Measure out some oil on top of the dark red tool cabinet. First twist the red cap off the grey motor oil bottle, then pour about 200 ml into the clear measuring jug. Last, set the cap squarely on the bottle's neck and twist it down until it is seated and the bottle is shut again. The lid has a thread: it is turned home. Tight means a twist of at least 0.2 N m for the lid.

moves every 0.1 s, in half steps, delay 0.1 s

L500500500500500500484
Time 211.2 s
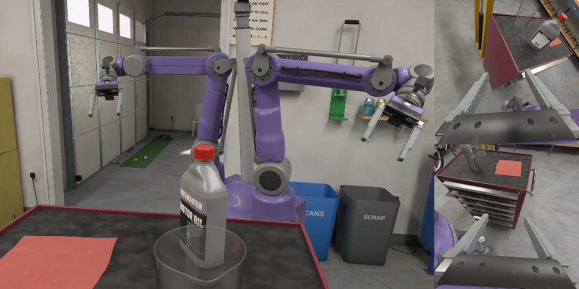C513 R402542520514563424401508489080e497498561 L595543435445566449417460538080e530498498

R497504485506492511500 L494500495497510492500
R493508462516482530500 L485500487491524477500
R491514443525466548500 L473500479487540463500
R493520431532452564500 L464500474482554453500
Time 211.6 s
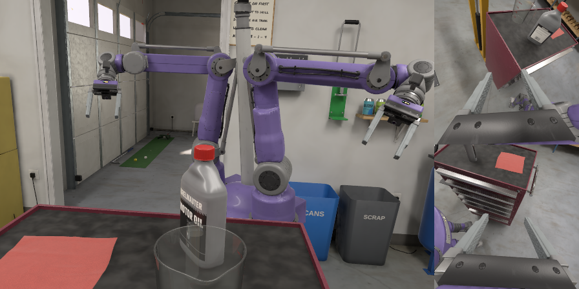C513 R401544515511571431402494479080e498498563 L592543433447570453418471550064e529498498

R497520429532442573500 L457498473479566451500
R504518434531436574500 L457496476481572455500
R504516440530434576500 L459494478480574459500
R501512440526432575500 L459494478479574466500
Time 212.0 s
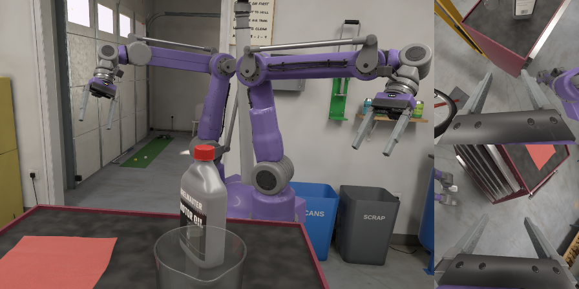C513 R401548500494587452436459434080e499498570 L583542427454582467450506586064e525499503

R500508439524430573500 L456492478481576470500
R501508438524428573500 L454490477479578472500
R502506436521428574500 L454490477478578476500
R503502432518430574500 L453490478479580482500
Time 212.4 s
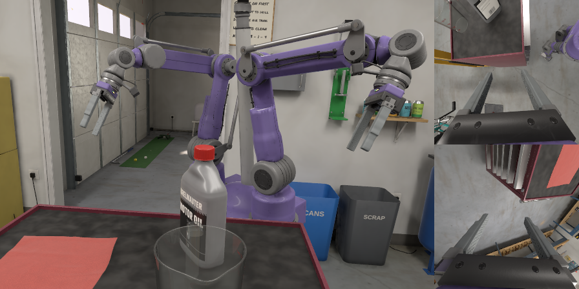C513 R401550486468585458506458410080e499498580 L573540422458589480509526596064e525499506

R509498428520432575500 L451490477479580485500
R514496425519432577500 L450490475478582486500
R520496425517434578500 L447490476478582489500
R527494426517436578500 L446488477478584492500
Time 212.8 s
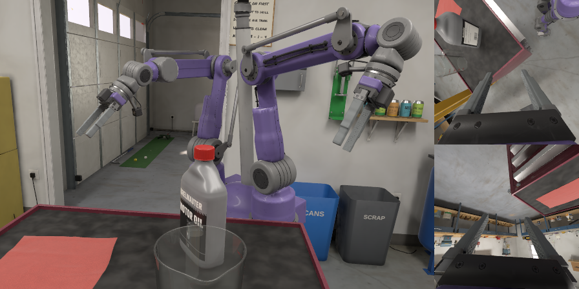C513 R403550470448567447567494426080e497499587 L562538417460591491566535567064e528499506

R537492426518438581500 L444488479477584493500
R543492429515440584500 L443490477475584495500
R552490434514442585500 L440490478477586496500
R561490439514444585500 L437490478476586498500
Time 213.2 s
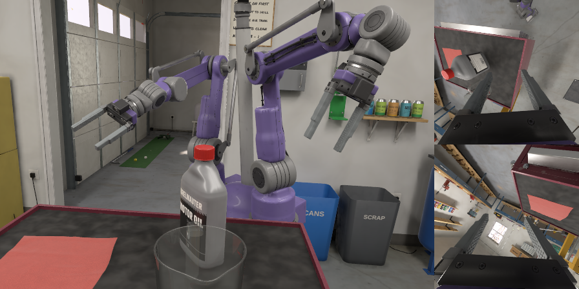C513 R412548454443539427579550465080e493499590 L550536412463593500593537507064e532498505

R568492442514446588500 L437490478476586500500
R575494446513448590500 L438490481476586500500
R577496453511452583500 L439492482476584500500
R574498460509458576500 L441492483477578502500
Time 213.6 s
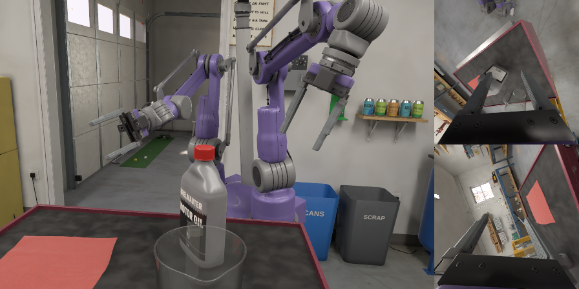C513 R427547442459513410535594498080e489499587 L536534407466594507576531442064e535497501

R572502462508460573500 L442492485477576502500
R576506460509460576500 L442492485477580502500
R579512460508458580500 L439494485477584502500
R581516458506456582500 L436494485477586499500
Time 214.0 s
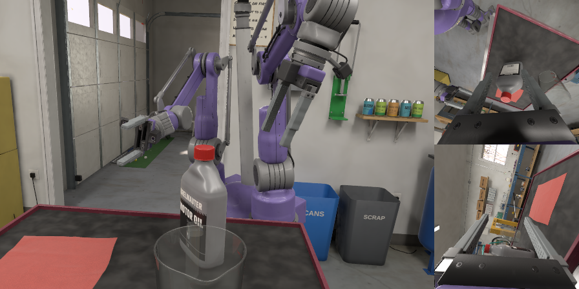C513 R444547433484503401477597506080e486497580 L523532404471595510527518406064e536497497

R579522457506454579500 L436494485477586496500
R576528457506452579500 L439494488480584496500
R572532456504450578500 L441494486480584496500
R570534455503448576500 L439494485480584493500
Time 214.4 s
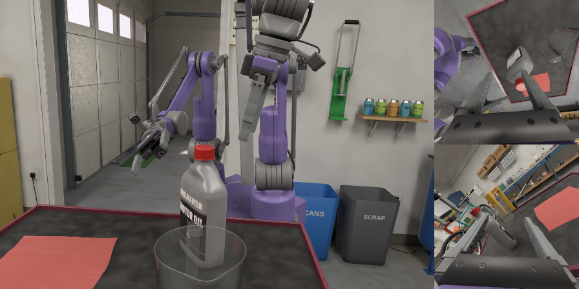C513 R461553424517507402425565492080e481497569 L509531401481598510464503407064e536498492

R566536457501448575500 L439494485481584489500
R559534461500448571500 L441494486482582487500
R554530468499452562500 L445494487486572488500
R542522476499460547500 L457494489489556491500
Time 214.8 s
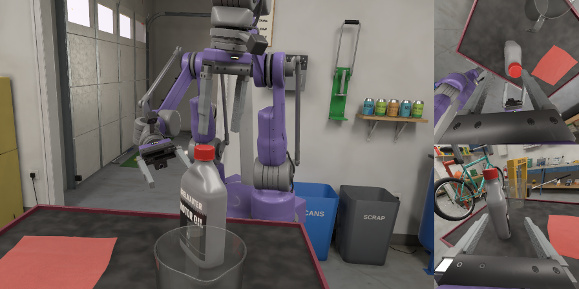C513 R475560415545525414411517459080e476498557 L496529398495600504416498447064e533499485

R527514484500472531500 L471496494492538493500
L489498498495518496500
R503500500500496503500 L497500500
R500500500
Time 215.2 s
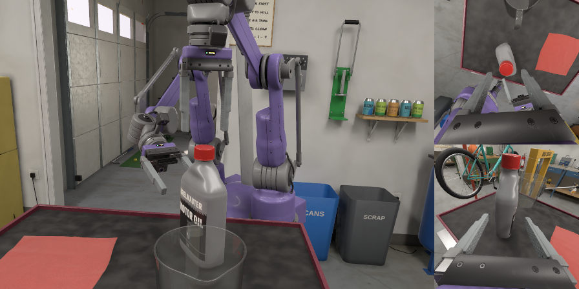C513 R480563412553534422417500444080e475500551 L491529397501600500405500468064e530501482

hold
hold
R510506488500504500500 L500508500
R522512474500506500500 L502518501
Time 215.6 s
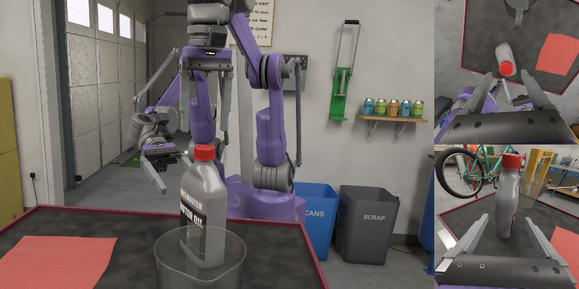C513 R481563412553534422417500444080e474500550 L491529397500600500405500468064e531501482

R532518459500506500500 L503526503
R536522449 L502530501
R534522448500502500500 L500530500500502500500
R532522451 L500528500
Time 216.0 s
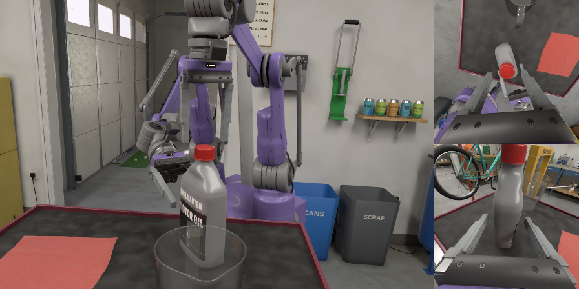C513 R488568402550534420415500447080e474502544 L491535397500600500405500468064e532500485

R528520455 L500526500
R525518461 L500522500
R518512470 L500516500
R513508482 L500510500
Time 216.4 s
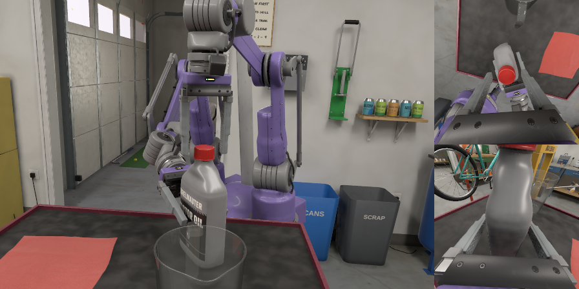C513 R494572393550534420415500447080e474505535 L491540397500600500405500469064e533499488

R507504492
L502502501
R498500499
R498500499500500500460 L500500500502500501460
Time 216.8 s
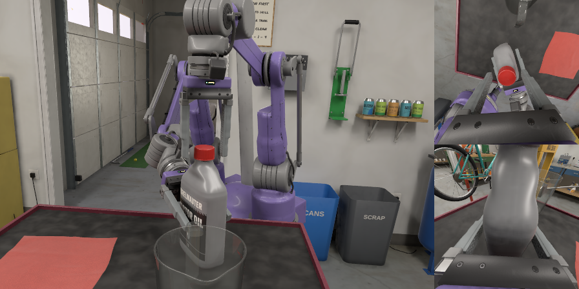C513 R495573391550534420415500447080e474506532 L491541397500600500405500469064e533499488

R500500500500500500460 L500500500502500501460
R500500500500500500460 L500500500500500500460
R500500500500500500460 L499500502499500502460
R500500500498500499460 L499500502500500500461
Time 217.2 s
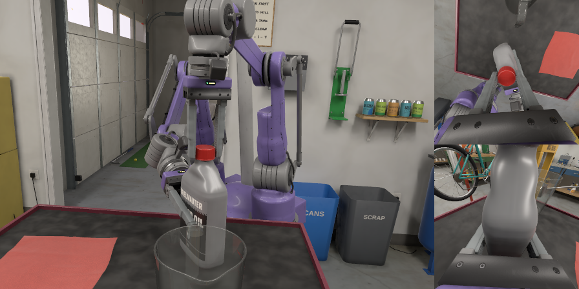C513 R495573391550534420415500447057e474507532 L491541397500600500405500469039e533499488

R500500500500500500490 L500500500
R500500500500500500490
R500500500500500500490
hold
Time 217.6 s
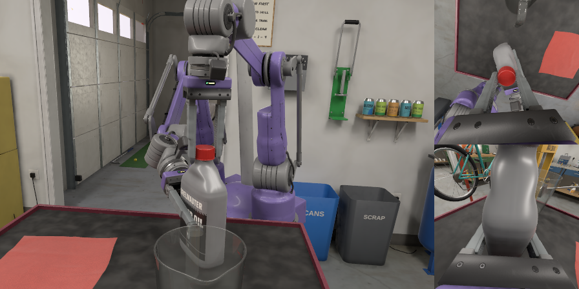C513 R495573391550534420415500447057e474506532 L491541397500600500405500469039e533499488

hold
hold
hold
L500500500500476500500
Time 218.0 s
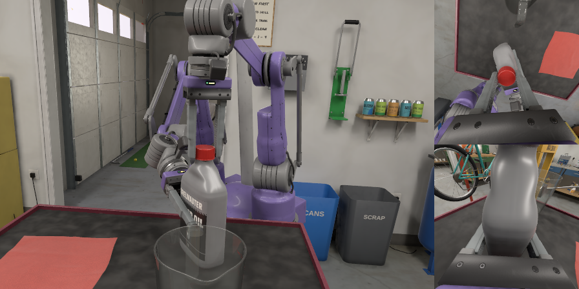C513 R495573391550534420415500447057e474507532 L491541397500600500405500469039e533499488

L500500500500450500500
L500500500500424500500
L500500500498406499500
L500500500498398499500
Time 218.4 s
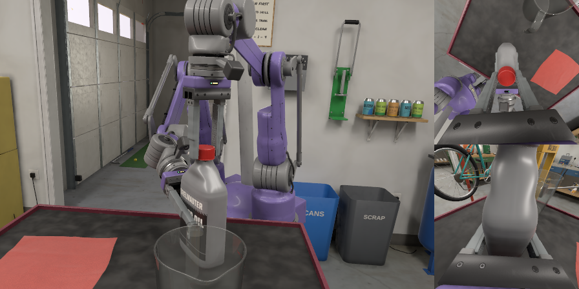C513 R495573391550534421416500446057e474507532 L491541397500600500427500432039e533499488

R500500500500502500500 L500500500498398499500
R500500500 L500500500498400499500
L500500500498400499500
L500500500498398499500
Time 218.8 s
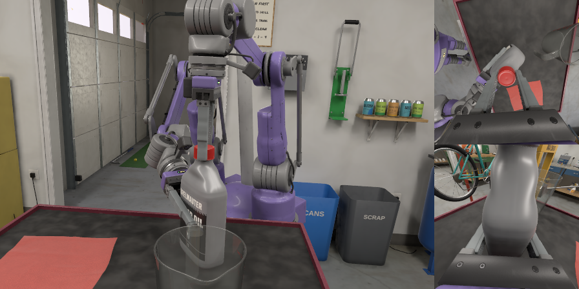C513 R495573391550534420415500447057e474507532 L491541397500600500495500400039e533499488

L500500500498398499500
L500502497498400499500
L500502497500400500500
L501502498500398500500
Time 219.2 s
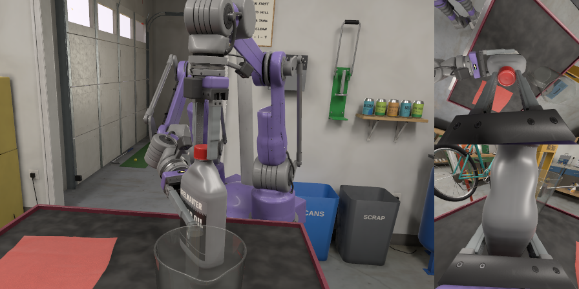C513 R495573391550534420415500447057e474507532 L491541397500600500565500424039e533499488

L501502498498398499500
L500502497500400497500
L500502497501400498500
L501502498500398500500
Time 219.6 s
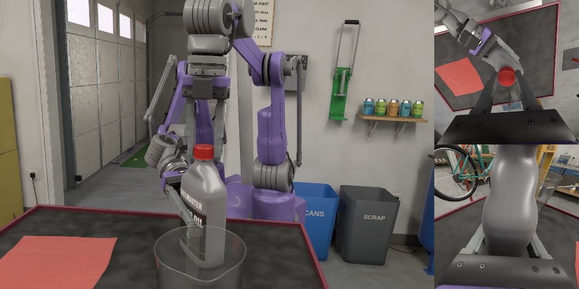C513 R495573391550534420415500447057e474507532 L491541397500600500600500491039e533499488

L501504498500398500500
L503504497501398498500
L503504497501398498500
L503504497500400500500
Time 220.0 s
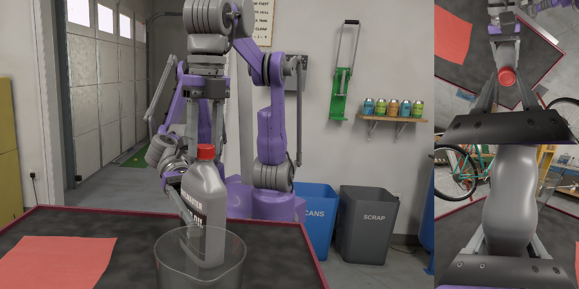C513 R495573391550534420415500447057e474507532 L491541397500600500578500563039e533499488

L501504498500400500500
L501504498501398498500
L501504498501398498500
L503504500500398500500
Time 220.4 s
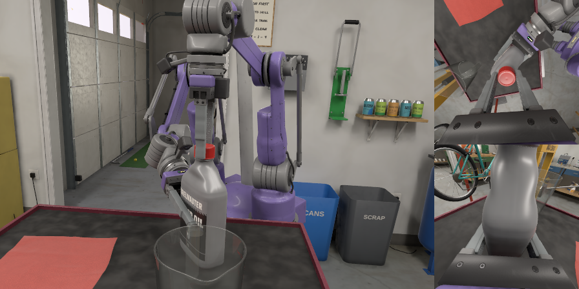C513 R495573391550534420415500447057e474507532 L491541397500600500513500599039e533499488

L503504500500402500500
L503506500500418500500
L501504498500440500500
L501500498502466501500
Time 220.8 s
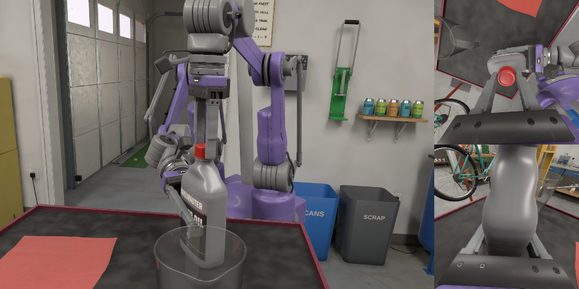C513 R495573391550534420415500447057e474507532 L491540397500600500449500586039e533499488

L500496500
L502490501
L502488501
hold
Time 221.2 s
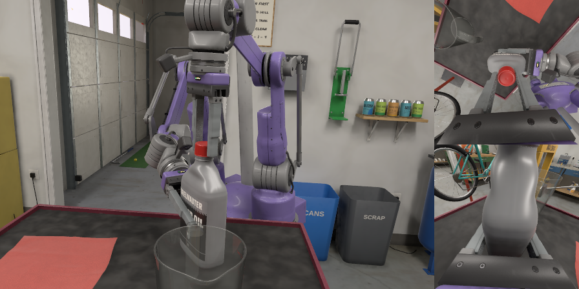C513 R495573391550534420415500447057e474507532 L491539397499600500441499580039e533499488

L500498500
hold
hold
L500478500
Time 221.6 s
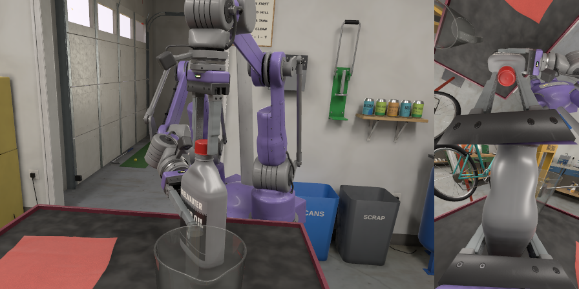C513 R495573391550534420415500447057e474506532 L491539397499600500441499581039e533499487

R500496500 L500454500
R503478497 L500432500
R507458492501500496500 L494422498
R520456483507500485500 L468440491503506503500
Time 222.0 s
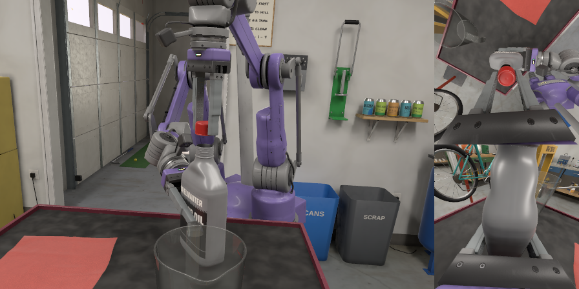C513 R495570390550534420415501447057e474506533 L491527397499600501441499581039e531500483

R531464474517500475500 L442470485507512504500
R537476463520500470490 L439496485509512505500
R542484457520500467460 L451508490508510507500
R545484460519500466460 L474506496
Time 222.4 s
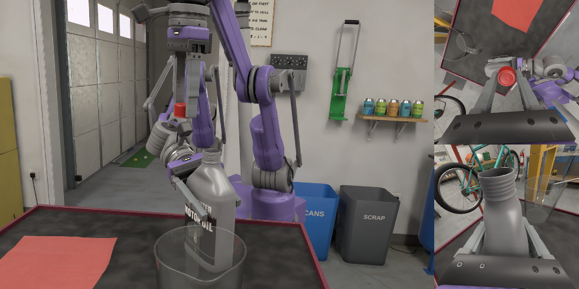C513 R502563384556534424417523449063e475508530 L480521394497600505447494585040e522509465

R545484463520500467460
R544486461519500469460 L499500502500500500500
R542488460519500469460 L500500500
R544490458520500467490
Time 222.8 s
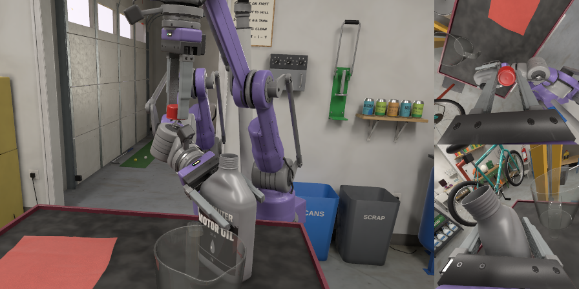C513 R511559375564530429426550454071e476513521 L478522394496600506448492585039e520512461

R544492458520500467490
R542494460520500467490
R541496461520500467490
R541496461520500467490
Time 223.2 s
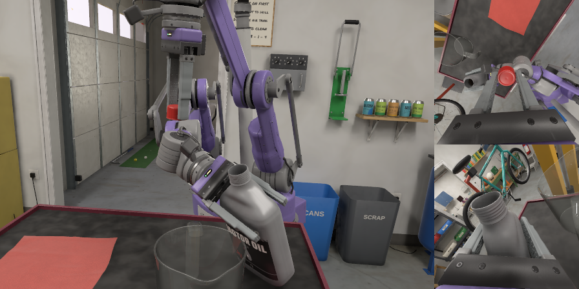C513 R521558366571524434441572464063e478521511 L478522394496600506448492585039e520512461

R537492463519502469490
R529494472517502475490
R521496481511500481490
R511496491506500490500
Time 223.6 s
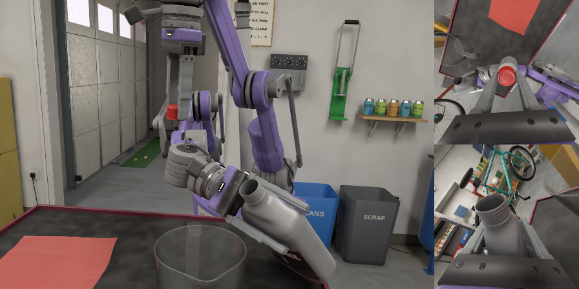C513 R529558358575517436457587474060e481530502 L478522394496600506448492585039e520512461

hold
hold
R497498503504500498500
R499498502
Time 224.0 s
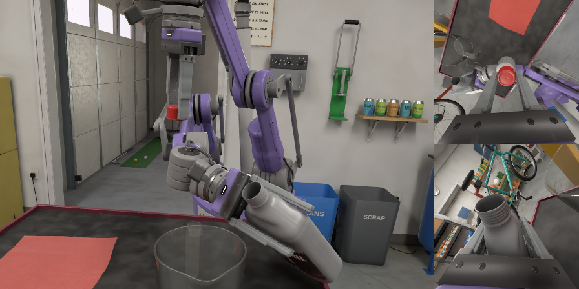C513 R529558358575516436459588475060e481532501 L478522394496600507448492585039e520512461

hold
hold
R499492504500500503500
R496488507496502507500
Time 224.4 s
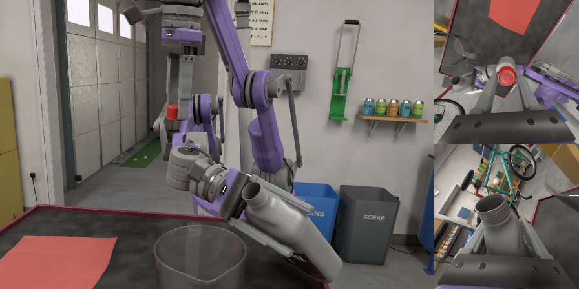C513 R529558358575517436459588475060e481532501 L478522394496600507448492585039e520512461

R495484509494502513500
R495482512492502519500
R495482512489502522500
R497486513489504522500
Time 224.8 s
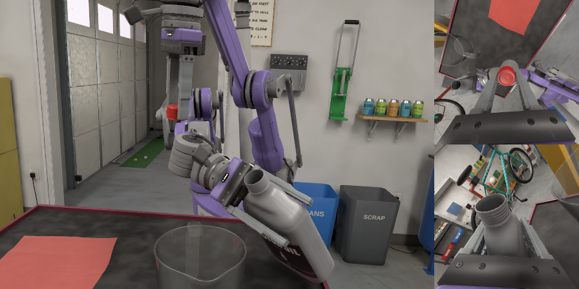C513 R528555359571522433447579469059e482528504 L478522394496600507448492585039e520512461

R498490514489504522500
R500494516489502522500
R500498516489502522500
R498502514489502522500
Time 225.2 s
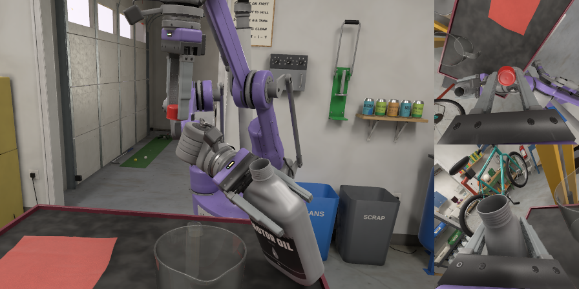C513 R528553362565527429433564463058e482522509 L478522394496600507448492585039e520512461

R498502514488502524500
R500502516488502524490
R503504515489502522500
R501504514490502521500
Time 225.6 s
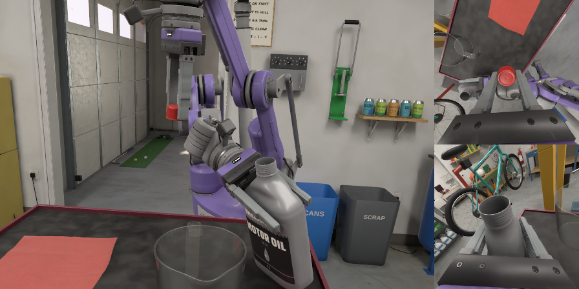C513 R528555365559530425422547458058e483518514 L478522394496600507448492585039e520512461

R501502511491502516500
R501500508495500512500
R500500506
hold
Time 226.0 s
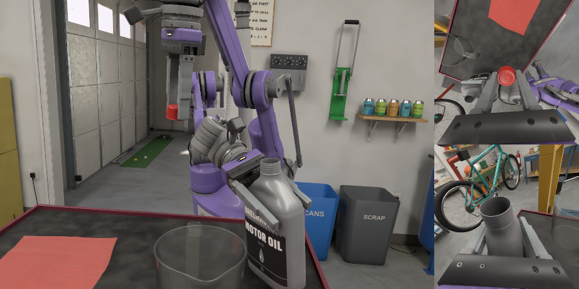C513 R528556367554532422417535456057e484515517 L478522394496600507448492585039e520512461

R499498502500500500500
hold
hold
R504498501499500504500
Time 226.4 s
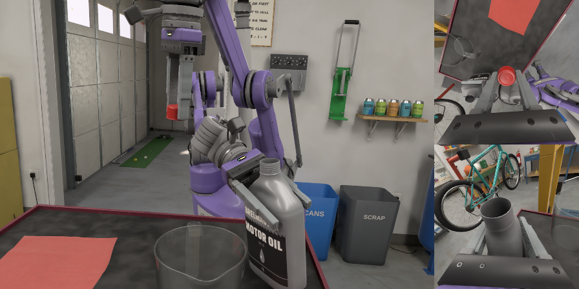C513 R528556367554532423417535456057e484515517 L478522394496600506448492585039e520512461

R509500502499502507500
R513500503499502510500
R515502505500500513500
R513500503499500510500
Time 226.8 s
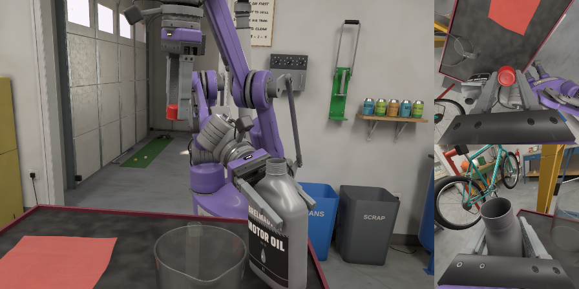C513 R530556367551535422415528456057e485515518 L478522394496600507448492585039e520512461

R510502503498500509523
hold
hold
hold
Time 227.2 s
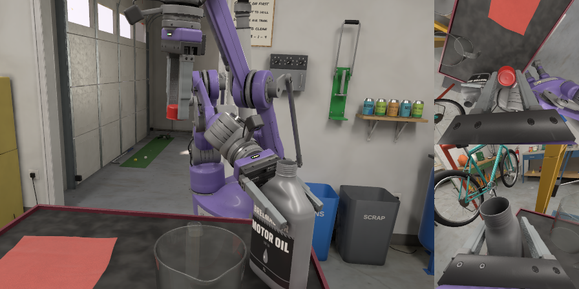C513 R532556368549537421413523456071e486514518 L478522394496600506448492585039e520512461

hold
hold
hold
hold
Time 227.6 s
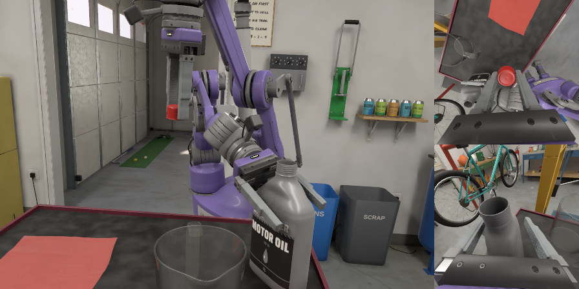C513 R532556368550537421413523456080e486514518 L478522394496600506448492585039e520512461

R498512506497500503500
R495524512492498509500
R493530515487498518500
R491536513483496523500
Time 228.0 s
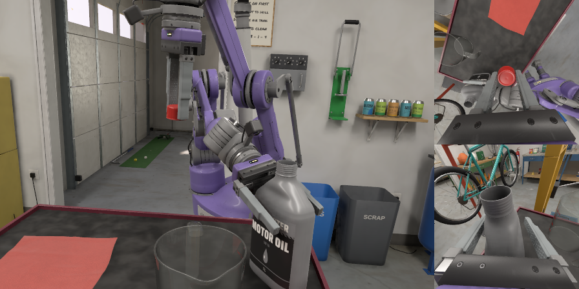C513 R531560370548536420413517455080e486514519 L478522394496600506448492585039e520512461

R494544513485496521500
R494548513490498515500
R498542509493500508500
R499530504497500503500
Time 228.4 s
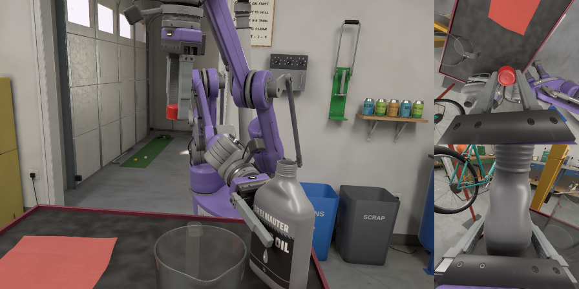C513 R530569373545534418412501452080e485513520 L478522394496600506448492585039e520512461

R500516503
hold
hold
R500500500501500498460
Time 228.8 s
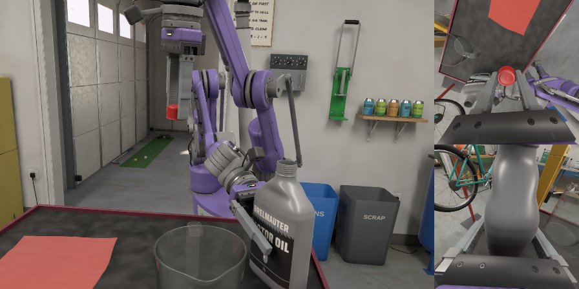C513 R530572373545534417412500452080e486514519 L478522394496600506448492585039e520512461

R500500500500500500460
R500500500500500500460
R500500500500500500460
R500500500500500500460
